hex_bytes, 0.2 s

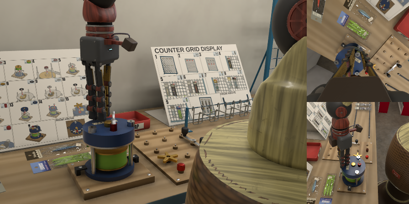R -121 231 720, 0 100 0, 42 0 91, 22. Camera 385, 1 28 96, 100 -2 0

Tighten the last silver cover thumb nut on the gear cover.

8058048028137FE2C1D57
